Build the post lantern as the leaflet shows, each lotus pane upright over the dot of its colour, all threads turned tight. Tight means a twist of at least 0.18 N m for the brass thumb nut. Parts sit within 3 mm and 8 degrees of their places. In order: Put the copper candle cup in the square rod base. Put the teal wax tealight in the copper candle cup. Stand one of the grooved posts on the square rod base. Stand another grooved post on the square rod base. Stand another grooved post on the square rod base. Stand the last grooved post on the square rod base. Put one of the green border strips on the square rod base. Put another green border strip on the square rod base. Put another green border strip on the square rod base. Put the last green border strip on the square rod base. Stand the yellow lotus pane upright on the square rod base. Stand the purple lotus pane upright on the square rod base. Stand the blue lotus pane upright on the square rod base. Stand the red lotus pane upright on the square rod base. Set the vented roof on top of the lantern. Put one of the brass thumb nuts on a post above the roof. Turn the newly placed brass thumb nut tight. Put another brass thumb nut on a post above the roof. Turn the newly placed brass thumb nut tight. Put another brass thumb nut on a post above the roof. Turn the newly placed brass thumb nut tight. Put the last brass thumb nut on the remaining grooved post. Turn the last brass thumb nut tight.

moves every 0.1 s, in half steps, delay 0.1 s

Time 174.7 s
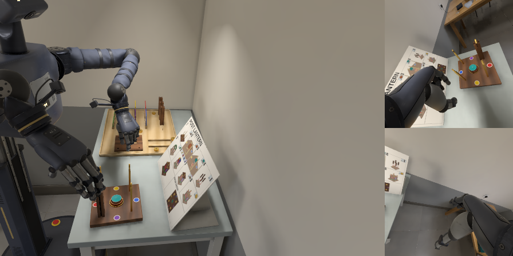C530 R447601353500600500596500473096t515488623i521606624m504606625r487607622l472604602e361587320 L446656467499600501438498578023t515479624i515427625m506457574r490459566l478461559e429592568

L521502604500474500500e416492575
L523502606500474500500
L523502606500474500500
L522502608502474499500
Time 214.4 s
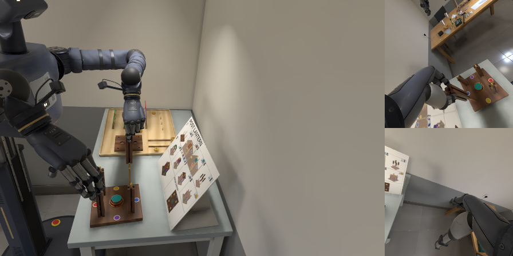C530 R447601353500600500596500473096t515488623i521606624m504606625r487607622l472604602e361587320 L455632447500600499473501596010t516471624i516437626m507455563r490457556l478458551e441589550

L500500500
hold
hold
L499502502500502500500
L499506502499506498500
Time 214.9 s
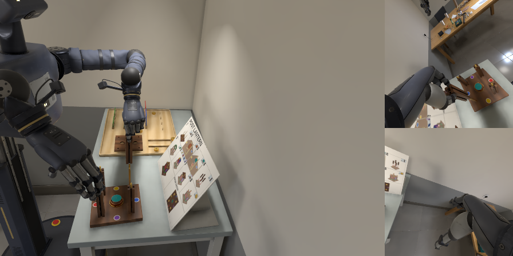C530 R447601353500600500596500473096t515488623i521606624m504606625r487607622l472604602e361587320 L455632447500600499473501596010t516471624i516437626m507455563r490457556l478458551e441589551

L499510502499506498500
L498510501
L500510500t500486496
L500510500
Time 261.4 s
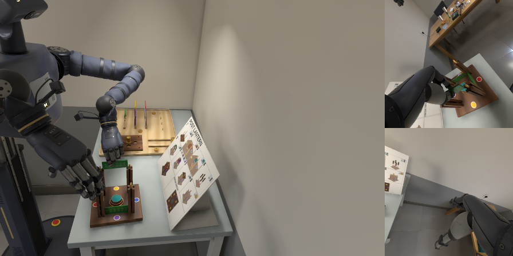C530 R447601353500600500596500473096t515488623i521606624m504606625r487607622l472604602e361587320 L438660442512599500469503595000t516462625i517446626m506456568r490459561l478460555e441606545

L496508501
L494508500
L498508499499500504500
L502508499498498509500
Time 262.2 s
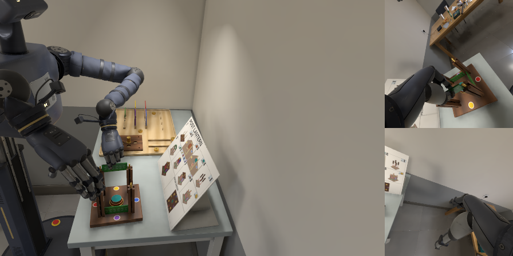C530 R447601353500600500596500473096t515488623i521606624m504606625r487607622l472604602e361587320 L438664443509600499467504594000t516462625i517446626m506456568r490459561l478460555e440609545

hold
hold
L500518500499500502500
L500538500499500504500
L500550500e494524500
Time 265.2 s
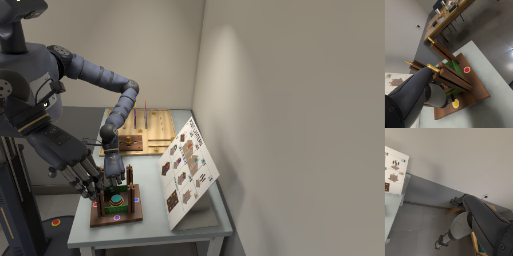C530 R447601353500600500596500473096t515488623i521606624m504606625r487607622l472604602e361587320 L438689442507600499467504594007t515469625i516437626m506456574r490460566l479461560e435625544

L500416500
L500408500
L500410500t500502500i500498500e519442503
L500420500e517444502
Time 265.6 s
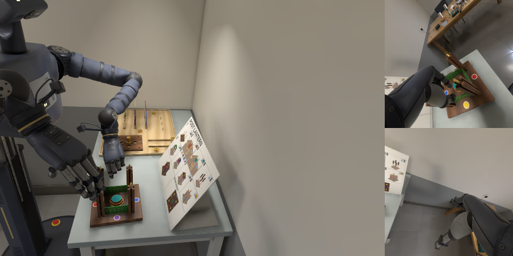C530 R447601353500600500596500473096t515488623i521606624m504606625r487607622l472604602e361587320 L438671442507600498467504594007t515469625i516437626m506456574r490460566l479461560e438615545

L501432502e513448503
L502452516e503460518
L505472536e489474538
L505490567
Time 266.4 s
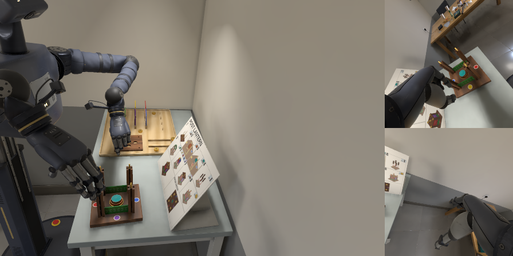C530 R447601353500600500596500473096t515488623i521606624m504606625r487607622l472604602e361587320 L440659465507600498467504594010t515471625i516436626m506456574r490460566l479461560e430601566

L503520609501500502500t500498500i500502500e407476588
L501520609501492502500e402476577
L501518609501482502500e397482566
L497520608501476502500
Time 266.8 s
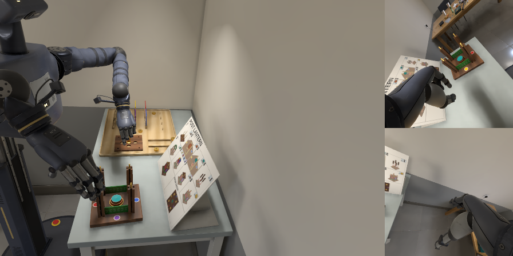C530 R447601353500600500596500473096t515488623i521606624m504606625r487607622l472604602e361587320 L440663489506600498463504593008t515469625i516437626m506456574r490460566l479461560e410597585

L495520609501472502500t500502499i499498499
L493520609502470501500
L493516607502470501500t500502500
L491516608501468502500
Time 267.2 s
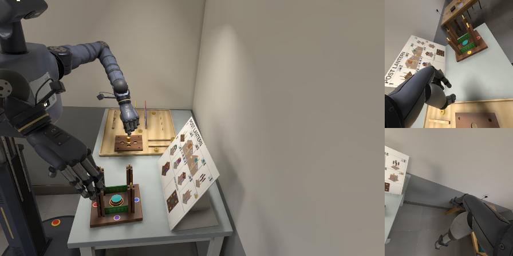C530 R447601353500600500596500473096t515488623i521606624m504606625r487607622l472604602e361587320 L439667513505600500444503583009t515470624i515436625m506456574r490460566l479461560e386594595

L489516608501466502500
L485514609501466502500
L485512609501466502500e409482499
L481512608501466502500e414486493
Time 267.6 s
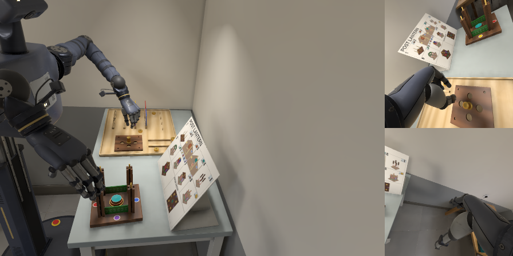C530 R447601353500600500596500473096t515488623i521606624m504606625r487607622l472604602e361587320 L436670536504600501425502566010t515471625i515436625m506456574r490460566l479461560e363590598

L478512607501464502500
L476510605501464502500
L474510606501464502500
L472510606501466502500e444486483
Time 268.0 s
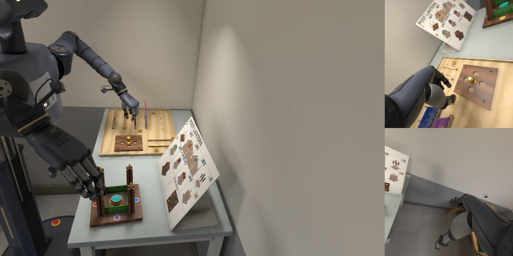C530 R447601353500600500596500473096t515488623i521606624m504606625r487607622l472604602e361587320 L431673560502600501410501544010t515471625i515436625m506456574r490460566l479461560e346586596

L470510607499466502500e452490483
L469510605499466502500e457494484
L465512606501466502500
L465514604500468500500
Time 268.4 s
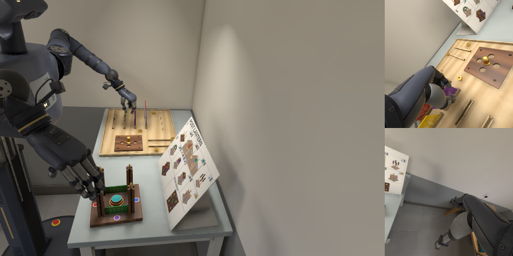C530 R447601353500600500596500473096t515488623i521606624m504606625r487607622l472604602e361587320 L424675583500600501402500519010t515471625i515436625m506456574r490460566l479461560e335584592

L463516605500468500500
L463522603501468502500
L463528596501472502500
L468536583500476500500
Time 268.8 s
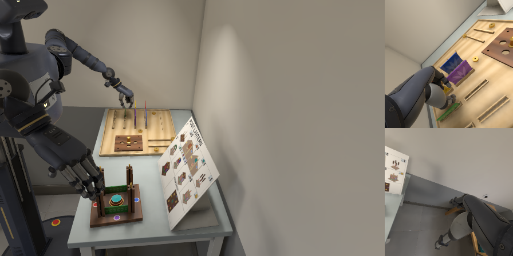C530 R447601353500600500596500473096t515488623i521606624m504606625r487607622l472604602e361587320 L416679605499600500400499495010t515471625i515436625m506456574r490460566l479461560e330584590

L473540563500480500500
L483536537501486502500
L494530516501492502500
L499518504502496499500
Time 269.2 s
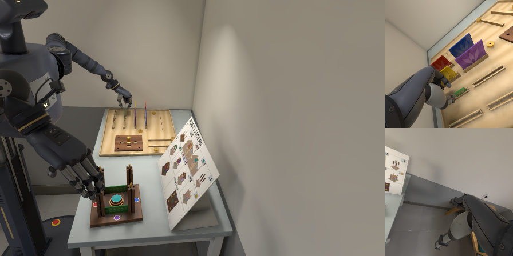C530 R447601354500600500596500473096t515488623i521606624m504606625r487607622l472604602e361587320 L411686616499600499401499483010t515471625i515436625m506456574r490460566l479461560e330589590

hold
L498500499500500500500
hold
hold
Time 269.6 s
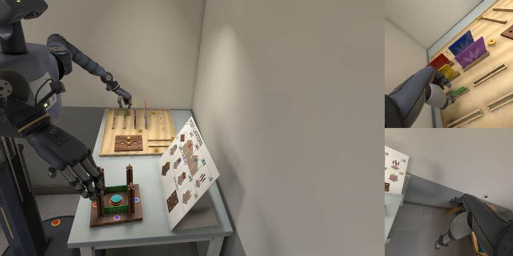C530 R447601353500600500596500473096t515488623i521606624m504606625r487607622l472604602e361587320 L411689617499600500402499481010t515471625i515436625m506456574r490460566l479461560e331590590

hold
L500510500
L498522501
L498526501
L500524500t500497500i500503501
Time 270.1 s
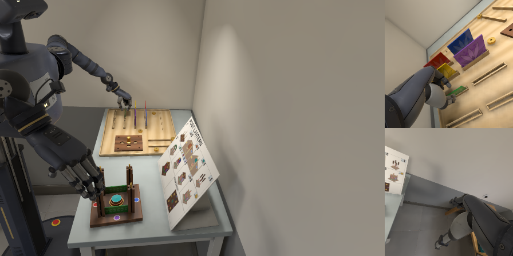C530 R447601353500600500596500473096t515488623i521606624m504606625r487607622l472604602e361587320 L411691617499600500402499481010t515471625i515436625m506456574r490460566l479461560e332592590

L500520500t500495499i500502500l500500499
L500514500t500497500i500502500l501500500
L500508500i500501500l500500501
Ll500500501
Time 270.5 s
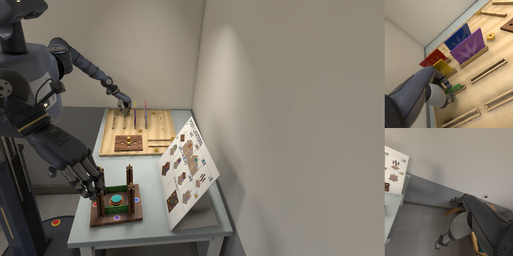C530 R447601353500600500596500473096t515488623i521606624m504606625r487607622l472604602e361587320 L411696617499600500402499481005t515467624i515438625m506456574r490460566l479461559e333595591

hold
Lt500496500i501505500
Lt500494500i501506500
Li501506500
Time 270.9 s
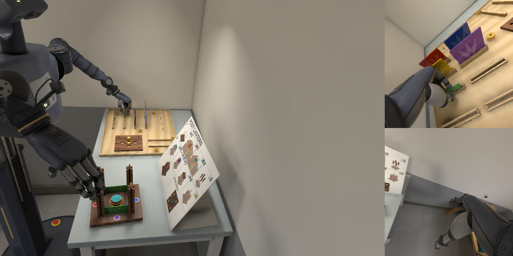C530 R447601353500600500596500473096t515488623i521606624m504606625r487607622l472604602e361587320 L411696617499600500402499481003t515466625i516440626m506456574r490460566l479461560e333595591

Lt500495500i501506500
Lt500495500i501506500
Lt500495499i500504499
Li500506498m500500499r500500499l500500499
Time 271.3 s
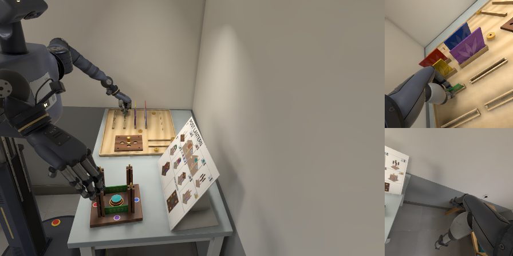C530 R447601353500600500596500473096t515488623i521606624m504606625r487607622l472604602e361587320 L411696617499600500402499481000t515461625i517446626m506456574r490460566l479461560e333595591

Lt500495498m500500497r500500497l500500497
Li501503499
Lm500500497r500500497l501500497
Lt501494498m500500497r500499498l501499498
hold
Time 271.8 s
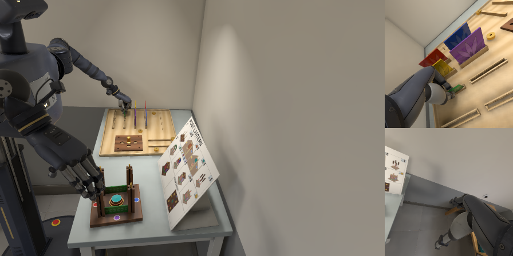C530 R447601353500600500596500473096t515488623i521606624m504606625r487607622l472604602e361587320 L411696617499600500402499481000t515463625i517448626m506456571r490460563l479461557e333595591

hold
L499476498
L499448496500504500500
L502424485500516500500
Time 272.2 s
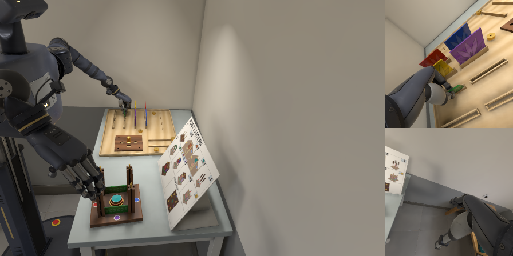C530 R447601354500600500596500473096t515488623i521606624m504606625r487607622l472604602e361587320 L411694617499600500402499481000t515463625i517448626m506456569r490459561l479460556e332594591

L508410469500530500500
L516416448500536500500
L517432431500538500500
L521448422500538500500
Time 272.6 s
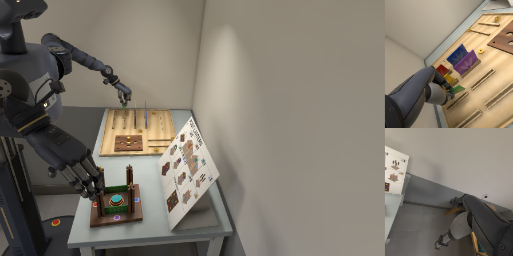C530 R447601353500600500596500473096t515488623i521606624m504606625r487607622l472604602e361587320 L412677610499600500400499500000t515463625i517449626m506456569r490459561l479460556e325589587

L523458420498538501500
L523466420498538501500
L520472418498538499500
L520476418498538499500e512510507
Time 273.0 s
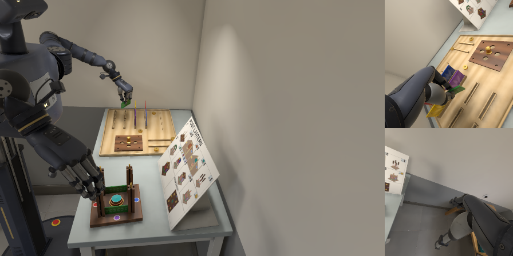C530 R447601353500600500596500473096t515488623i521606624m504606625r487607622l472604602e361587320 L417667593499600501404499528000t515463625i517449626m506456569r490459561l479460556e324587587

L521478420500538500500
L521480422500538500500
L521484422498538501500
L519486423498538501500
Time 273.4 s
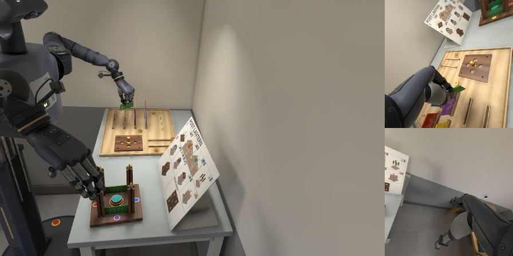C530 R447601353500600500596500473096t515488623i521606624m504606625r487607622l472604602e361587320 L421662576500600501416500554000t515463625i517449626m506456569r490459561l479460556e328588589

L520486425498538501500
L520486425500538500500
L520488425500538500500
L520488425498538501500
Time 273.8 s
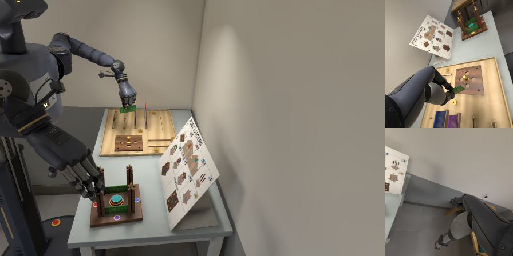C530 R447601353500600500596500473096t515488623i521606624m504606625r487607622l472604602e361587320 L425659561500600500432500574000t515463625i517449626m506456569r490459561l479460556e338588593

L518488427498536501500
L518490427500536500500
L518490427500538500500
L520490425498538501500
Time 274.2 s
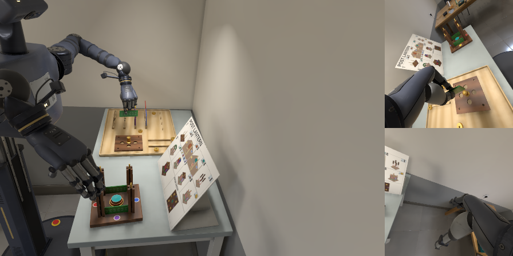C530 R447601353500600500596500473096t515488623i521606624m504606625r487607622l472604602e361587320 L430657543500600501459499591000t515463625i517449626m506456569r490459561l479460556e353589597

L520490425498538501500
L518490427499538498500
L518490427500536500500
L518490427500536500500e601498484
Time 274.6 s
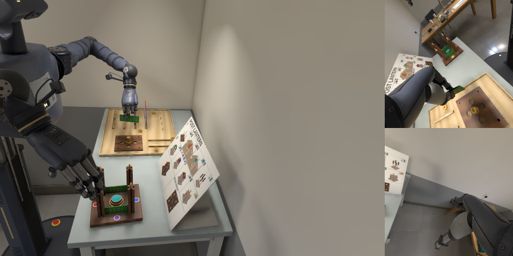C530 R447601353500600500596500473096t515488623i521606624m504606625r487607622l472604602e361587320 L434654527500600500487500599000t515463625i517449626m506456569r490459561l479460556e373591598

L520490427498538501500e605496475
L520490425498538499500e601498468
L518490425500538500500e600498462
L520490425500536500500e601494451
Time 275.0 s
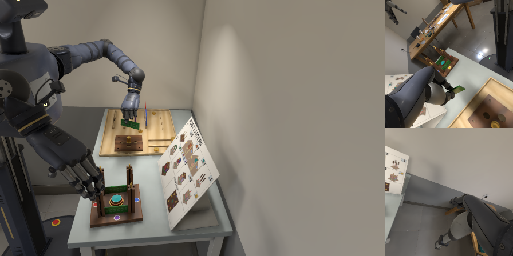C530 R447601353500600500596500473096t515488623i521606624m504606625r487607622l472604602e361587320 L438652510500600500515500599000t515463625i517449626m506456569r490459561l479460556e395591593

L520490425500536500500
L519490423498538499500
L519492423498538499500
L519492421500538500500
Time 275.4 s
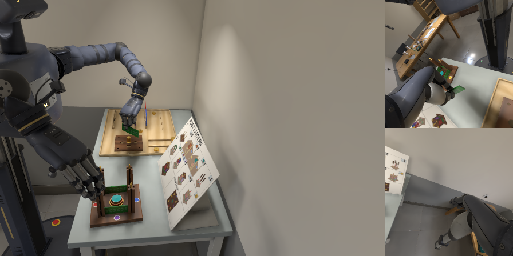C530 R447601353500600500596500473096t515488623i521606624m504606625r487607622l472604602e361587320 L443650494500600500542500591000t515463625i517449626m506456569r490459561l479460556e416590581

L521492420500538500500
L520492418500536500500e572496411
L520494416499536498500e564496405
L521494414499538498500e558502398
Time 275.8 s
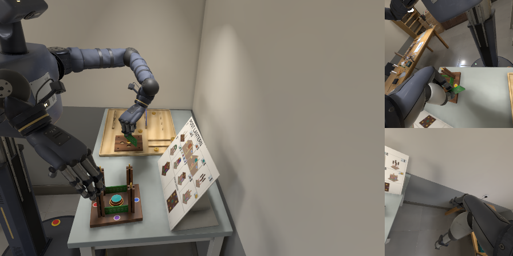C530 R447601353500600500596500473096t515488623i521606624m504606625r487607622l472604602e361587320 L447649476499600500566500575000t515463625i517449626m506456569r490459561l479460556e434591563

L523496413500538500500e551506392
L524496411500538500500e544504381
L523500407500536500500e534506376
L522510408499536498500e523510374
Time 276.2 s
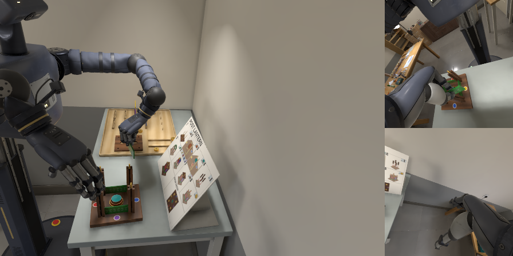C530 R447601353500600500596500473096t515488623i521606624m504606625r487607622l472604602e362588320 L452648457499600500585500553000t515463625i517449626m506456569r490459561l479460556e445591539

L519520414499534498500e512514377
L515532436499526498500e502522404
L511542462499518498500e498524435
L505542486499510498500e498518468
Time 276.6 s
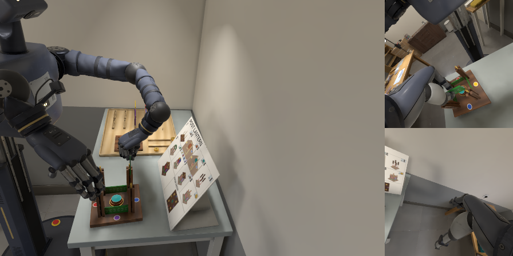C530 R447601353500600500596500473096t515488623i521606624m504606625r487607622l472604602e361587320 L457652439500600500595500531000t515463625i517449626m506456569r490459561l479460556e448595513

L502532499
L501516502
hold
L500500500500500500500
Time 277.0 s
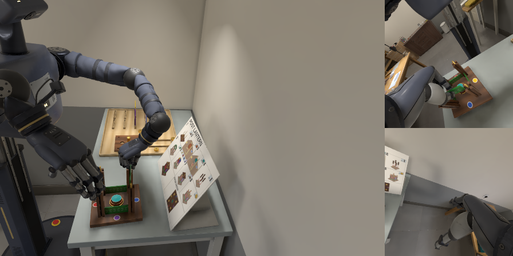C530 R447601353500600500596500473096t515488623i521606624m504606625r487607622l472604602e361587320 L457659437500600500596500526000t515463625i517449626m506456569r490459561l479460556e448598509

hold
hold
hold
L498500501494494500500
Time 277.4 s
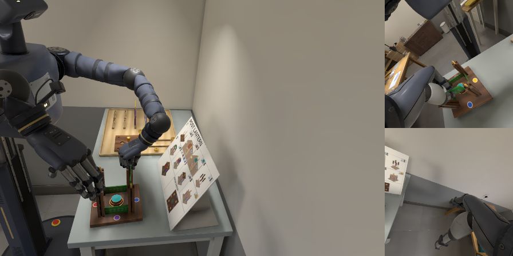C530 R447601353500600500596500473096t515488623i521606624m504606625r487607622l472604602e361587320 L457659437500600500596500526000t515463625i517449626m506456569r490459561l479460556e448598509

L496502501489488497500
L495504503486488495500
L495504503484488496500
L497506503489490499500
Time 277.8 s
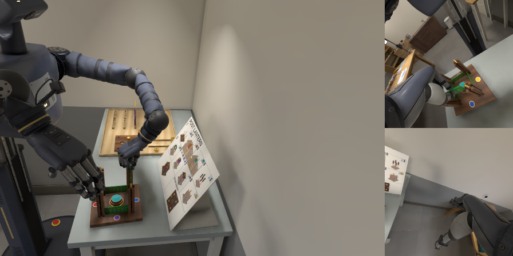C530 R447601353500600500596500473096t515488623i521606624m504606625r487607622l472604602e361587320 L457659437502600494595500533000t515463625i517449626m506456569r490459561l479460556e448599515

L499508502496494499500
L499508502
L497506505
L499508502504500501500
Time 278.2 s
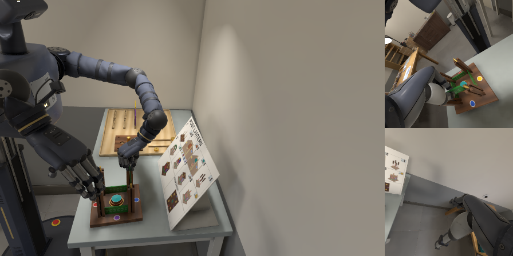C530 R447601353500600500596500473096t515488623i521606624m504606625r487607622l472604602e361587320 L456661438504599489593500537000t515463625i517449626m506456569r490459561l479460556e448601519

L500508500509500504500
L501510496509500504500
L501510496507500502500
hold
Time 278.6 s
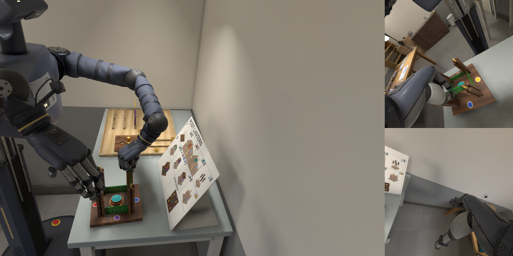C530 R447601353500600500596500473096t515488623i521606624m504606625r487607622l472604602e361587320 L456663438502600494593500537000t515463625i517449626m506456569r490459561l479460556e448602516

hold
hold
hold
L499518498
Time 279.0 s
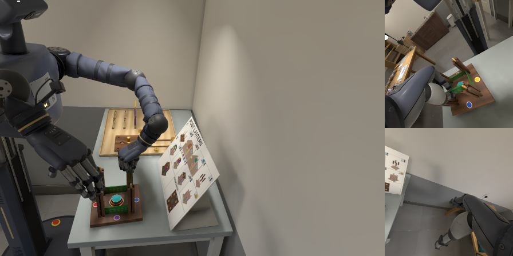C530 R447601353500600500596500473096t515488623i521606624m504606625r487607622l472604602e361587320 L456664438502600495593500537000t515463625i517449626m506456569r490459561l479460556e448602515

L499538498502500499500
L500550500e496522486
L501554502e496522486
L501556502500500500500
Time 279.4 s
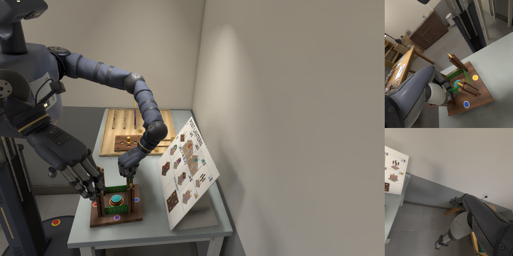C530 R447601353500600500596500473096t515488623i521606624m504606625r487607622l472604602e361587320 L456672438502600496593500537000t515463625i517449625m506456569r490459561l479460556e447605514

L498556501
L498556501
L500554500
L500546500
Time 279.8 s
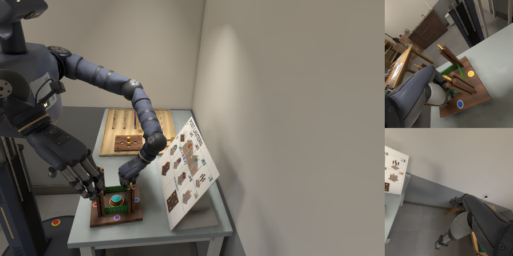C530 R447601353500600500596500473096t515488623i521606624m504606625r487607622l472604602e361587320 L456684438501600496593500537000t515463625i517449625m506456569r490459561l479460556e445612511

L500538500
L500528500e496510491
L501518502t501495499r500500499l500500499e498504494
L501508502t501498499i499500500r500500499l500500499e499502498
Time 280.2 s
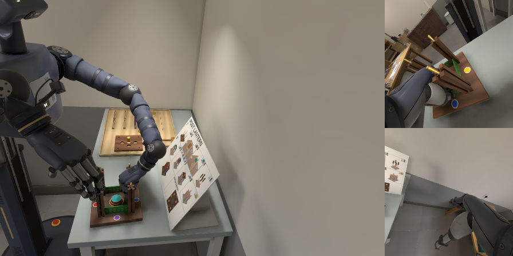C530 R447601353500600500596500473096t515488623i521606624m504606625r487607622l472604602e361587320 L456692438502600496593500537000t515463625i517449625m506456569r490459561l479460556e444617508

Lt500501500i500499500r500500501l500500501
Lt500502500i500497501r500500501l500500501
Lt500503500i500496501
Lt500504500i499494501
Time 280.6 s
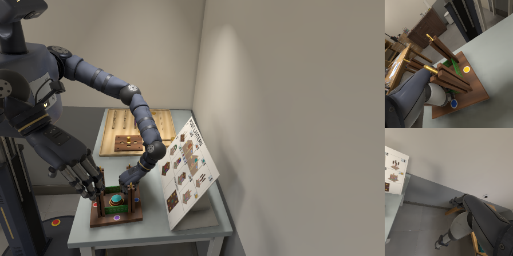C530 R447601353500600500596500473096t515488623i521606624m504606625r487607622l472604602e361587320 L456692438502600496593500537000t515466625i517448626m506456569r491459562l479460556e443617508

Lt500507500i498486501m500500503r500500502l500500501
L500500500t500503500i498487501m500500504l500500502
Lt500500499i498488500m500500504
Lm500500503r499500502l500500502
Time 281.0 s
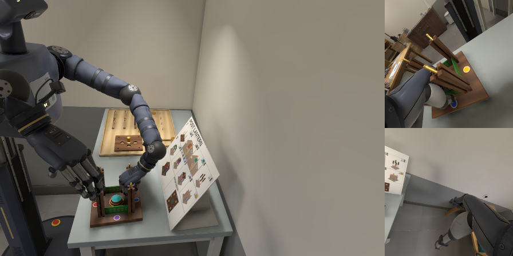C530 R447601353500600500596500473096t515488623i521606624m504606625r487607622l472604602e361587320 L456693438502600496593500537008t515471625i516439628m506456572r491459563l479460557e443617508

Li500500497
Lt500499500r500500502
Li500502499r500501501l500501501
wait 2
L500476500l501500500
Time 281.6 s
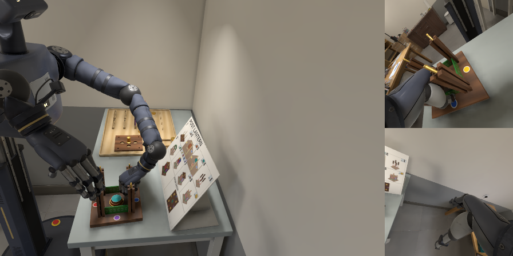C530 R447601353500600500596500473096t515488623i521606624m504606625r487607622l472604602e361587320 L456693438502600496593500537007t515469624i515438625m506456574r490460566l478461559e443617508

L500450500
L500428500
L498416501e515454517
L500408500e515444517
